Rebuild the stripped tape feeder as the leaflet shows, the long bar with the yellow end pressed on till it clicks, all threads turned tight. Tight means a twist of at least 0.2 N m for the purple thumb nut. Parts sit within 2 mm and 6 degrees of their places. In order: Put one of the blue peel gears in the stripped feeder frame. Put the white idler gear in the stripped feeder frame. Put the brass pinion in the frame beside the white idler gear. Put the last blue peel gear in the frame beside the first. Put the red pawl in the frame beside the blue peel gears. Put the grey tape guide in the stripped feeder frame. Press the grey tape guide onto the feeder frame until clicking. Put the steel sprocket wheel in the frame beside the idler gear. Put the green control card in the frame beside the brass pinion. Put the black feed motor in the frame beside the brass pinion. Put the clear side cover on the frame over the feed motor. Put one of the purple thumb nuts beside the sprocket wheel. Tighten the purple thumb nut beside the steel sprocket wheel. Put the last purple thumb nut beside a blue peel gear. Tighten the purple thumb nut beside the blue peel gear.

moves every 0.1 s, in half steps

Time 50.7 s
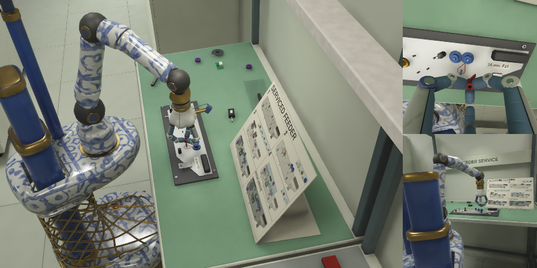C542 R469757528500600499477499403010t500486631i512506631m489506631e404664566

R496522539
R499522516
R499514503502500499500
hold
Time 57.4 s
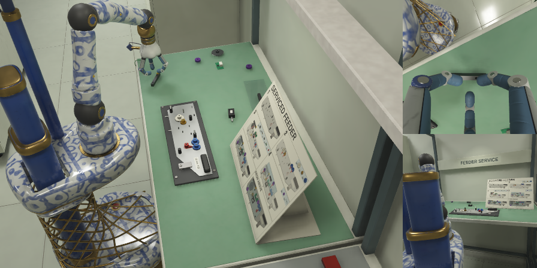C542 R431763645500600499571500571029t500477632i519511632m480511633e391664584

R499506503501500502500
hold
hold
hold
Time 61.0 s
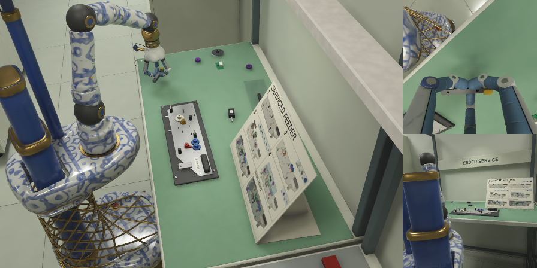C542 R436762638500600501584499554008t500489631i507500629m485510633e390663580

R537486445498572501500
R537488445499574498500
R539490444499574498500
R539494444500572500500i488501494m516487486
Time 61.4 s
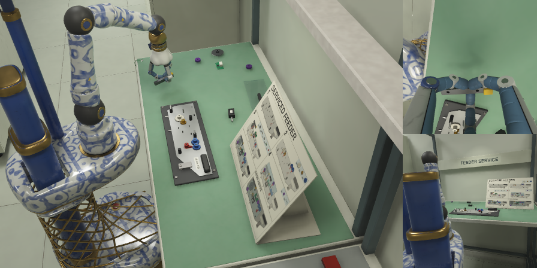C542 R445759624501600500600499494008t500489631i507500629m485510633e390662575

R539496444500572500500
R537494445500572500500
R537494445500572500500
R539494444500572500500i489502494
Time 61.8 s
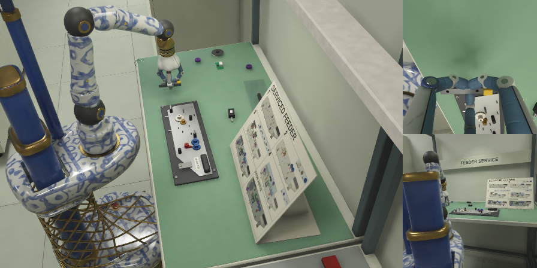C542 R453758612500600501582500443008t500489631i507501630m484509633e391662572

R539494444499572498500
R537496445499572498500
R537496445500572500500
R539496444500574500500i489503495m516487485
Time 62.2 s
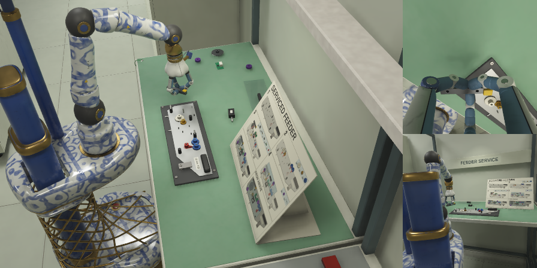C542 R462757600500600501540500408008t500489631i507501630m484509633e392662572

R539498444499572498500
R539500444499572498500
R539504444500570500500
R537512445500558500500t500508493i489504496m517486485
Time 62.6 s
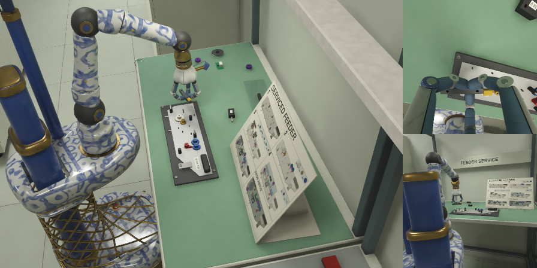C542 R470758587500600500486500401008t500489631i507501630m484509633e397663574

R535518449500542500500
R523522467499522498500
R510524486
R502516496
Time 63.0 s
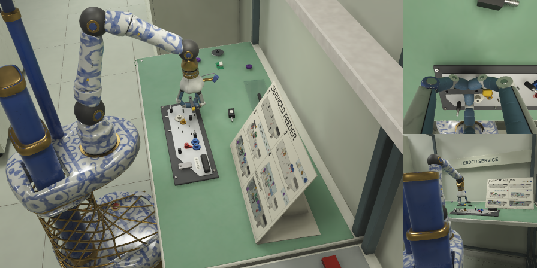C542 R475762580500600500467500406007t500490630i506501630m483508633e402665577

Ri490505496m518487484
R500500500500500500500
hold
Ri489497490m518491487
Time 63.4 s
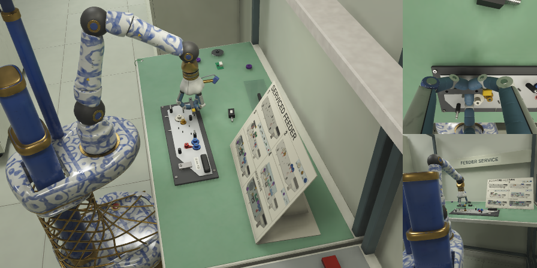C542 R475763580500600500467500406007t500490630i506501630m483508633e402665577

hold
hold
R500502500
R502506499e502504511
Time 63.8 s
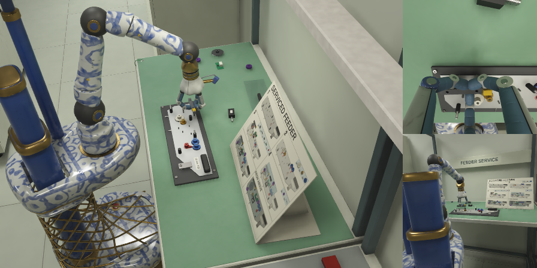C542 R475763580500600500467500406007t500490630i506500630m484509633e402665577

R502510499499500498500
R502510499
R501510497499502498500
R502510499
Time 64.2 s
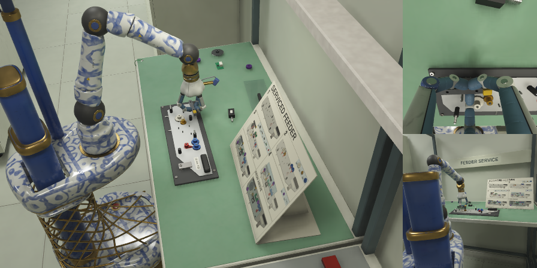C542 R476766579501600499466500406007t500490630i506500630m484509633e403666579

R500508500
R500506500
R500506500
R500508500
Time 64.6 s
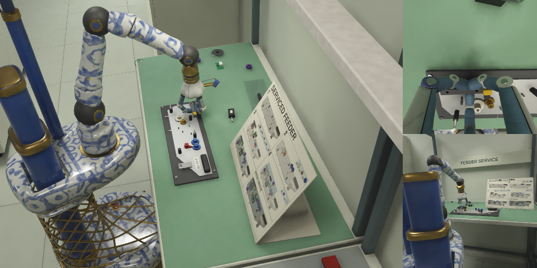C542 R476767579502600499466500406007t500490630i506500630m484509633e403666580

R500508500t500507495i489498491m517489487
R500508500
R500508500
R500500500
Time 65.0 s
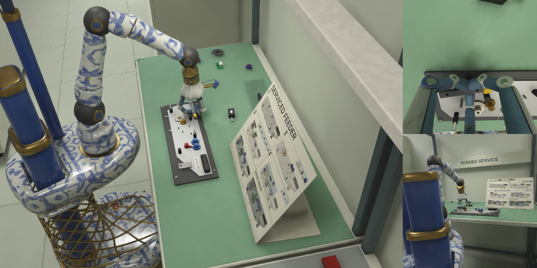C542 R476768579502600499466500406007t500490629i506500629m484509633e404666580

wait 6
Rt500506496i490498492m516488487
hold
R500502500
R500504500t500506497m515488488
